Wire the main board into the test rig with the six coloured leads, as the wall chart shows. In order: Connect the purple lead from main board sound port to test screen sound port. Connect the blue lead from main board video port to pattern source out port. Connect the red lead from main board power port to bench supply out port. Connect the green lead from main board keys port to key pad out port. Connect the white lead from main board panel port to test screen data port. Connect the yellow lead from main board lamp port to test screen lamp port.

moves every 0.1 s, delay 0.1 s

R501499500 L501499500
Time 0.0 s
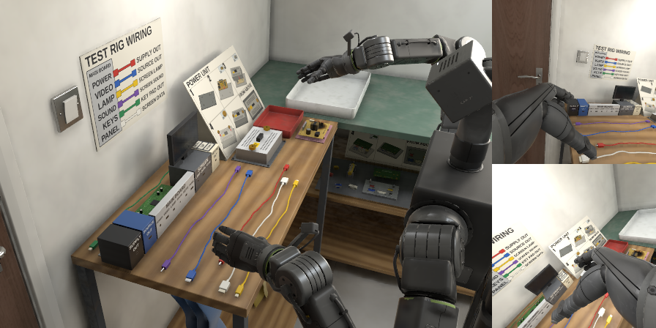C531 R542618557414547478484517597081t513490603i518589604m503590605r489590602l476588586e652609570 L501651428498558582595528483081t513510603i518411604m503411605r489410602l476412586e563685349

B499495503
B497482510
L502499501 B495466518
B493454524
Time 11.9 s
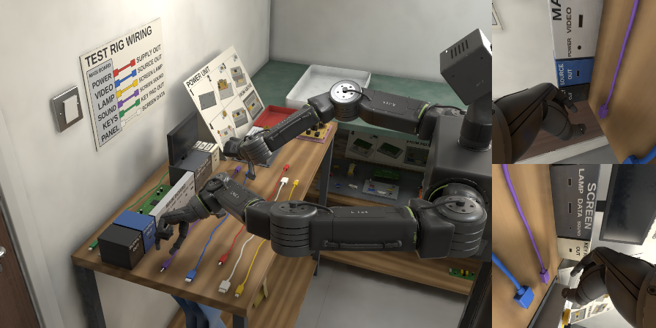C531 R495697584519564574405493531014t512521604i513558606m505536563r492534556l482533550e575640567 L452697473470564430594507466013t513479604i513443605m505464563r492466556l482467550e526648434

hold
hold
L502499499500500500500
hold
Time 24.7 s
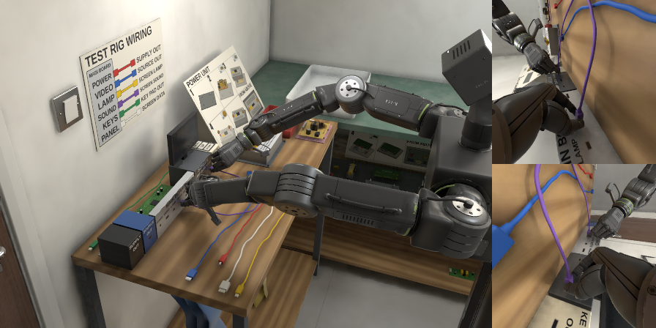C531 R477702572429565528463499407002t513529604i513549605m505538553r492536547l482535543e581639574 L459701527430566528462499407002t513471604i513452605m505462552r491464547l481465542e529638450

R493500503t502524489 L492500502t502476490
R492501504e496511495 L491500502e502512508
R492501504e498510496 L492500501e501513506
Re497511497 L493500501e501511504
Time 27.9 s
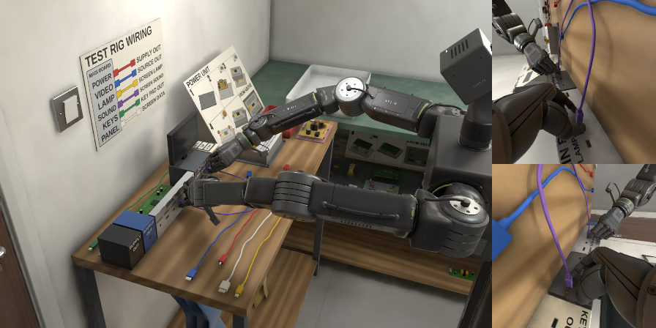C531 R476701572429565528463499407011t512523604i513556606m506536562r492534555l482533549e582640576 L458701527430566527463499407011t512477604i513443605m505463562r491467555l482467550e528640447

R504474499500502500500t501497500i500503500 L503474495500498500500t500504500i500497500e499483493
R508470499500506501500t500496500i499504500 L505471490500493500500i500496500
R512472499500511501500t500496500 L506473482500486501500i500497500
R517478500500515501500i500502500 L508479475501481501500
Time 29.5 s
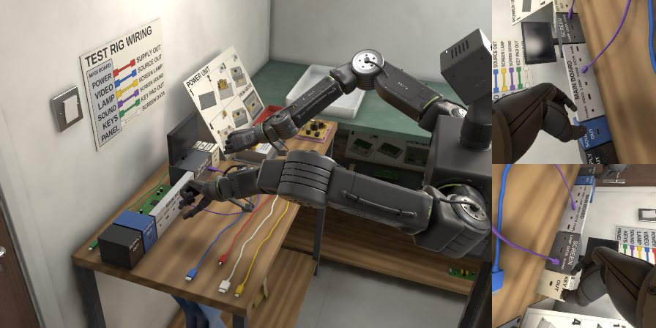C531 R491687575457564564416496447017t512518604i513560606m506536562r492534555l482533550e592623582 L461687496429564470541503409017t512481604i513440605m505463562r491467556l482467550e529619430

R502502508499521501500e491520498 L493502471501474501500e493528494
R501503509499521501500e489521496 L492504471501473501500e495523500
R499504509499521501500 L491504472501473501500
R499505510500520501500 L490504472501473501500
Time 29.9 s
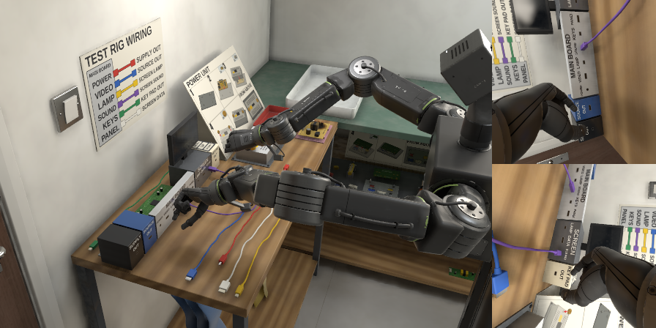C531 R492688579473564572405495469017t512518604i513560606m506536562r492534555l482533550e589630582 L459688486441564450568505427017t512481604i513440605m505463562r491467556l482467550e527628427

R498504510500520501500 L490504473501474501500
R498503509501517501500 L492504476500477501500
R498503507500515501500 L493503480500481501500
R499502505500511501500 L495502485500486501500e500504512
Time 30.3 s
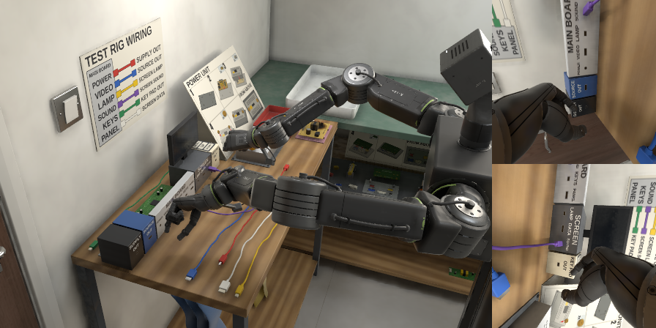C531 R492690582488564576401494489017t512518604i513560606m506536562r492534555l482533550e584633578 L457690477456564437585506447017t512481604i513440605m505463562r491467556l482467550e526631430

R500501503500508501500 L497501490500490501500e501501510
L499500494e501499508
hold
hold
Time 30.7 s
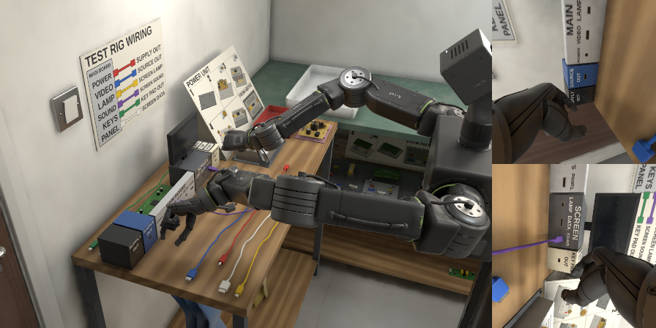C531 R492690583494564576400493498017t512518604i513560606m506536562r492534555l482533550e583634576 L456691474463564433590507457017t512481604i513440605m505463562r491467556l482467550e527631432

hold
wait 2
B499500500
B490502500
B476505500
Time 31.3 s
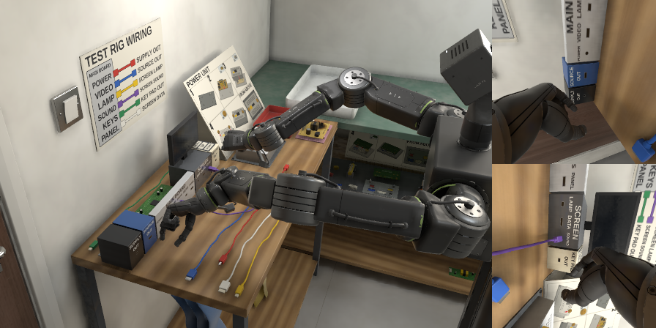C531 R492690583494564577400493498017t512518604i513560606m506536562r492534555l482533550e583634576 L456691474463564433590507457017t512481604i513440605m505463562r491467556l482467550e527631433

B464508500
B462508500
R503497498 B470506500
hold
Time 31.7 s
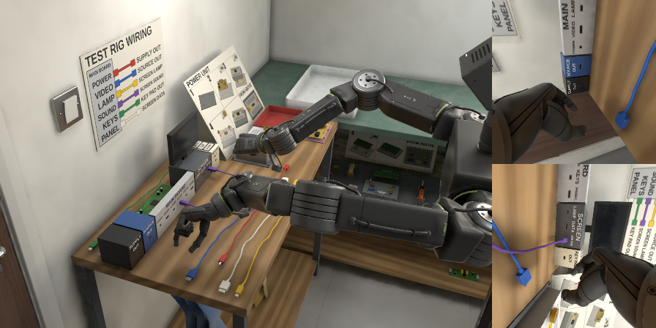C531 R503690576494564577400493498017t512518604i513560606m506536562r492534555l482533550e594633570 L467690466463564433590507457017t512481604i513440605m505463562r491467556l482467550e537630425

hold
hold
hold
hold
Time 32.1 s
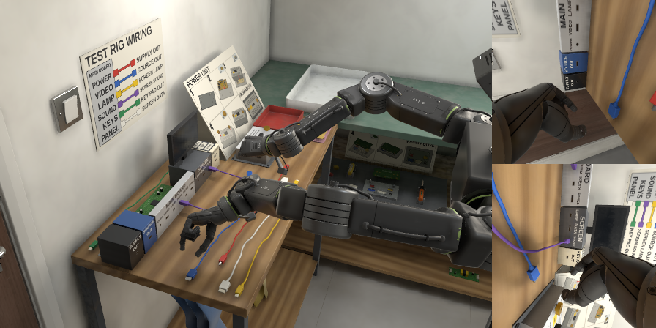C531 R504692575495564576400494498017t512518604i513560606m506536562r492534555l482533550e596634567 L468692466464564432590506457017t512481604i513440605m505463562r491467556l482467550e540631424

hold
hold
hold
hold
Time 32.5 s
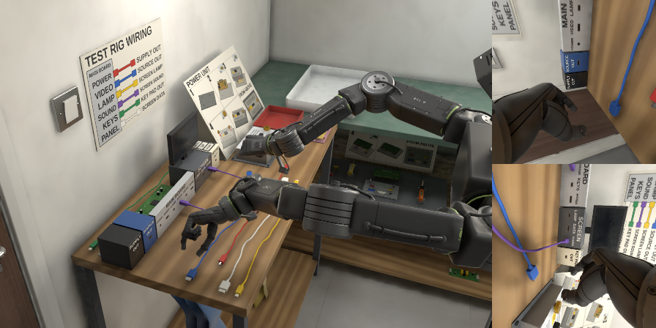C531 R505690574494564577400493498017t512518604i513560606m506536562r492534555l482533550e596634567 L469690465463564433590507457017t512481604i513440605m505463562r491467556l482467550e540631424

hold
hold
R502509499500501500500 L501509499500498500500
R501520499500502500500 L500520499500496500500
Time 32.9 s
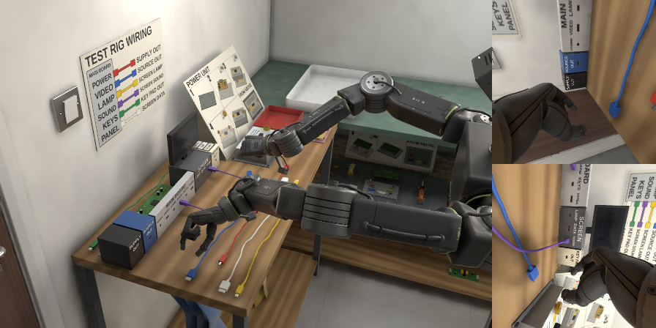C531 R505690574494564577400493498017t512518604i513560606m506536562r492534555l482533550e596634568 L469691465463564433590507457017t512481604i513440605m505463562r491467556l482467550e540631424

R500533499 L500532499500495500500
R500539499500503500500 L500537499500494501500
R501537499 L500537499
R501532499 L501532499
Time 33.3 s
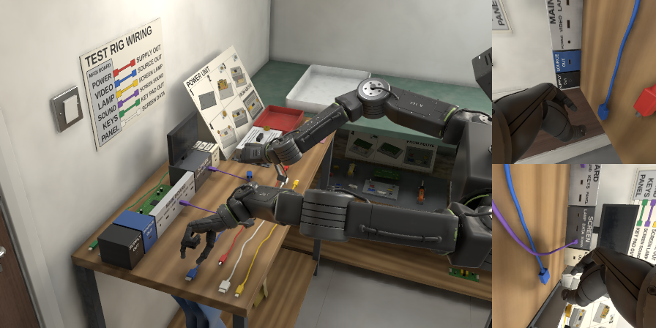C531 R505700574496564577400493501017t512518604i513560606m506536562r492534555l482533550e594641565 L469700465467564431592507462017t512481604i513440605m505463562r491467556l482467550e540638428

R502524500e494516493 L501525499
R501517499e495509493 L502517500
R501510499e495506494 L501510500
R501506499
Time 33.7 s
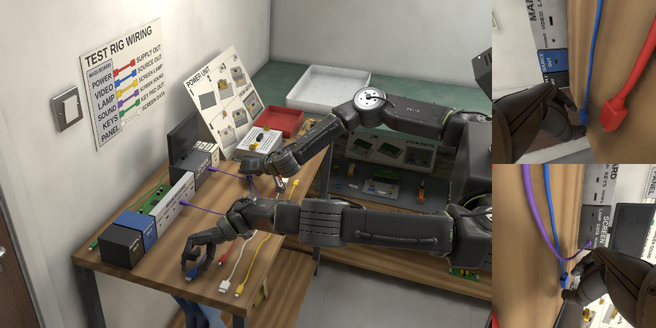C531 R505707574497564577400493502017t512518604i513560606m506536562r492534555l482533550e593644564 L469707465468564430593507464017t512481604i513440605m505463562r491467556l482467550e540643430

L501502499
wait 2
Lt502501500
Rt502500501
Rt501505501i499494500 Lt502496500i500504500
R500500501t501505500 L500500498
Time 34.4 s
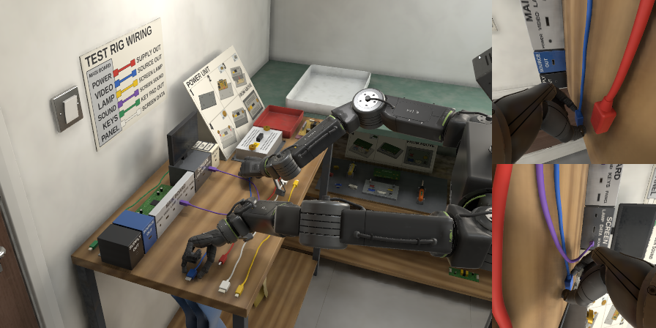C531 R505709574497564577400493501017t511519604i513560606m506536562r492534555l482533550e592645564 L469709465468564430593507463017t511481604i513440605m505463562r491467556l482467550e540644430

Rt501506500i500494500 Li500505500
Rt501506500i501493500 L500500498t501496500i500505500
Ri501493500 Lt501496500i500505500
Rt502506500i501493500 Li500505500
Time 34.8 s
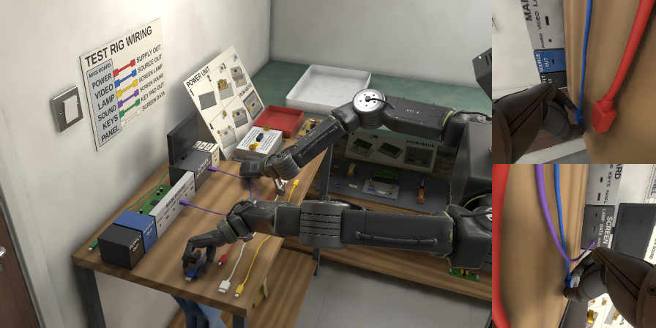C531 R505709574497564577400493502009t511524605i513554606m506536562r492534555l482533550e592645563 L469709464468564430593507463011t511478604i513445605m505463562r491467556l482467550e540644430

Rt502505498i501495498 Lt502496500i501505500
R501499500t503510496i502491496m500500498r500500499l500500499 Lt502499500i500502499
R501497500t503513496i502488495m500500497r500500498l500500498 L501497499t502494499i501506498m500500499r500500499l500500499
R501492500500499500500t502509498i501493498l501500498 L501493499501501500500t502489497i501510496m500500497r500500497l500500498
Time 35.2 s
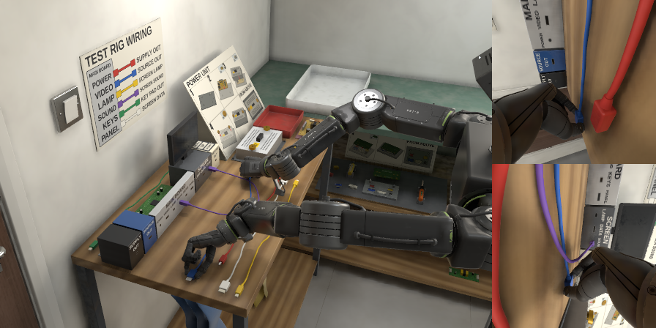C531 R505709574497564577400493501006t511525604i514551605m506536561r492534554l482533549e592645564 L469709464468564430593507463008t511476604i513448605m505463562r491467556l482467550e540644430

R501485499500497500500t501507499i500494499m500500497r500500498l501500498 L502485500501503500500t502492498i501507498l501500498e500487496
R501475497500495500500i500494498m500500497r500500498l500500498 L503476501500506500500t501495499i501504499m500500497l501500498
R500470492500492500500r500500498 L504470503500511500500m500500497r500500498l501500498
R498469483500488500500m500501498r500500498l500500498 L506469507499516500500r500500498
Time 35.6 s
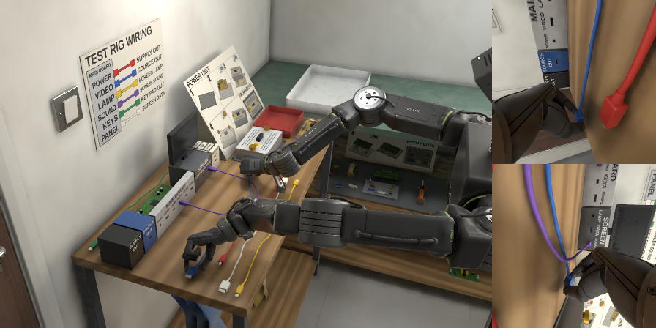C531 R505706574495564577400493499006t512525605i513552606m506536558r492534552l482533547e594643565 L469706464466564431592507461007t512476604i513449605m506463559r492467553l483467548e540640428

R497472475500484500500e505481505 L508473510499521499500m500500498
R495477468500481500500e504483503 L510478513499524499500e500487473
R495481466501480500500e502485501 L511481515500525499500t500494498i500506498m500500499r500499499l500499499e500495470
R494484465500480500500r500501499l500501500 L511484516500525500500t501492498i501507498m500500498r500499498e500502470
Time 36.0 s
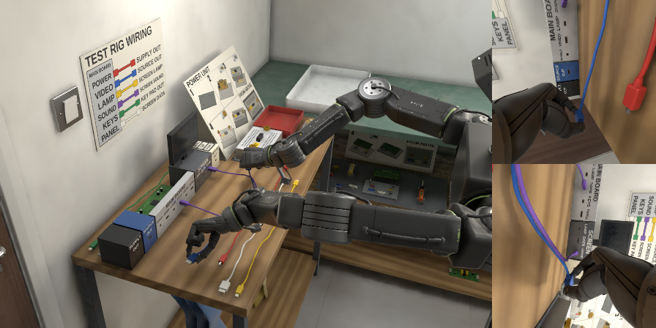C531 R503696566482564575402494482007t512525605i513551605m506537556r492534550l482533545e596635567 L471696468451564440581506441007t512476604i513449605m506463556r492467551l483467546e540632419

R494486464500480499500 L511485516500525500500t501491497i501508497l500499498e501502472
R494487464500480499500 L511487516500526500500t501490497i502510497m500500498r500499498
R494489464500480500500t501508498i501492498 L511488515500526500500t501489497i502511496m500499498r500499498
R494490464500480500500t501507498i501494498 L510490515500526500500t501489497l500499499
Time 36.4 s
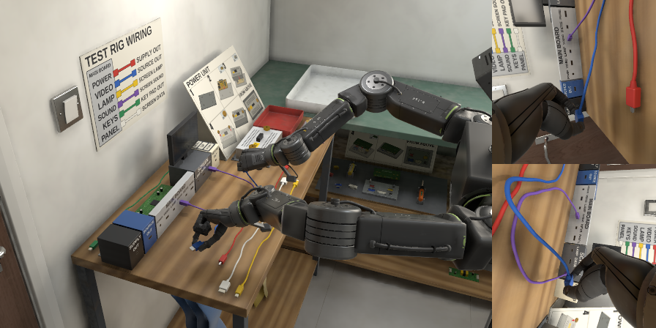C531 R500692555467564570408495461007t512525605i513551605m506537556r492535549l482534545e596632567 L473692474437564455562506422006t512475604i514449605m506463554r492466549l482466544e540632410

R493491464500480500500 L510491515499526500500r500499498
R493492464500480500500 L510493515499526499500l500499499
R494494465500480499500 L509494515499526499500
R494495466500480499500i501493498 L509496515500526499500
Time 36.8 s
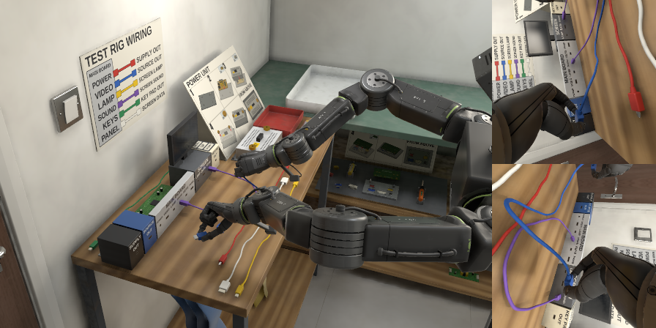C531 R498690544453564561418495442007t512525605i513552605m506537556r492535549l482534545e596631566 L476689479427563474538505408007t512475604i514449605m506462553r492464547l482465543e541631405

R494497466500480500500e494495491 L509497515500526500500e503494492
R494499466500480500500t500509498i501492498m500500499e492497489 L509499514500526500500e502495495
R494501467500480500500t501510497i502490497r500501499l500500499 L509501514500526500500
R494502467500480499500t501507498i501494498 L509503514499526499500
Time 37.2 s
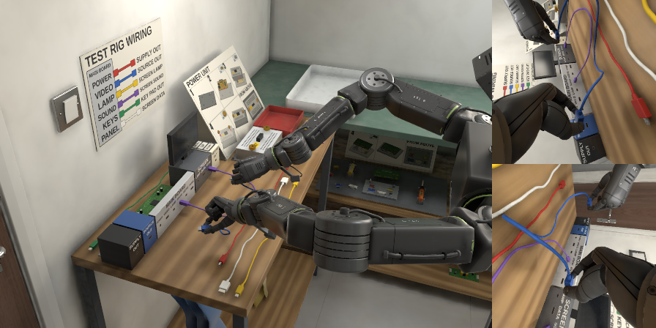C531 R495689534443564552431496428007t511525605i513551605m506537556r492535549l482534545e595630564 L478689484423564492514504401007t512475604i514449605m506462553r492464547l482465543e542629402

R493504468500480499500i501493498 L508505514499525499500
R493505468500480500500i500494498 L508506514499525499500
R494506471500482500500r500499501 L507505513500524499500
R495505474500484500500i501493498l500500501 L507504511500521499500
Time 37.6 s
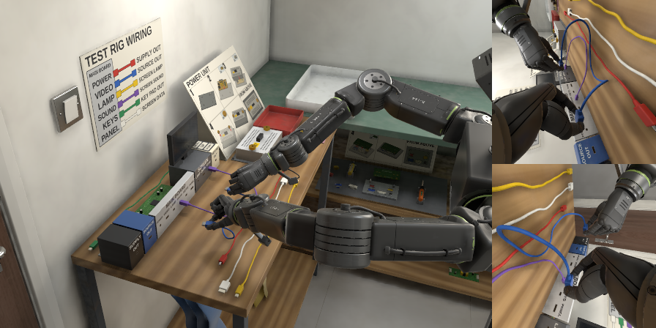C531 R492690523434564538447497415007t511525604i513551605m506537555r492536549l482534544e592629560 L480690489424564512487503401007t511475604i514450605m506462553r492464547l482465543e542628403

R497504480500487500500 L506503509500517500500
R498502486500491500500m500500501 L504502506500512500500t502492498i500507498r499499500
R499501491500494500500 L503502503500507500500t502496499i500504499
Lm500501501r500500501l500500501
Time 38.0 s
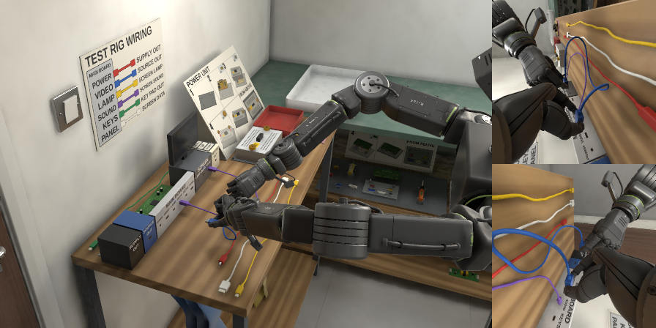C531 R490692516428564527462497408007t511525604i513552605m506537555r492535550l482534545e589629556 L482692493429564528466503406007t512475604i513449605m506462553r491464547l482465543e542627406

L502500501t501496499m500501502r500501502l500501501
Lt500495499
hold
hold
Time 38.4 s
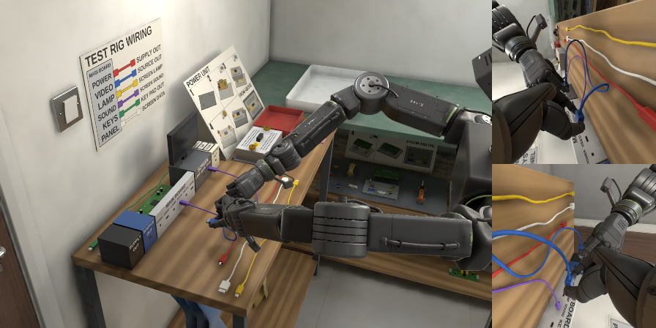C531 R490692515428564526464497407007t511525604i513552605m506537556r492535550l482534545e589629556 L482692493429565529464503407007t512476604i513449605m506463555r491465549l482466544e542627406

hold
hold
R502499501 L501499501
hold
hold
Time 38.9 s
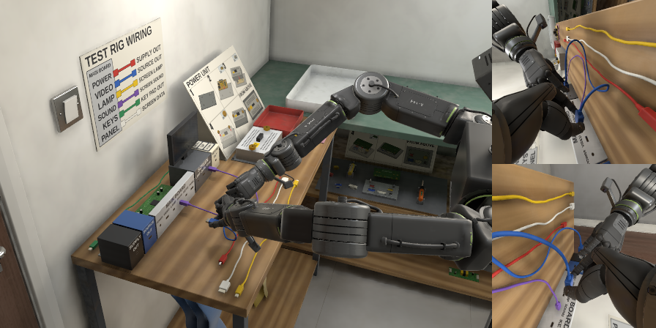C531 R490692515428564526464497407007t511525604i513552605m506537556r492535550l482534545e589629556 L482692493429565529464503407007t512476604i513449605m506463555r491465549l482466544e542627407

hold
hold
B503503500
B512510500
B525519500
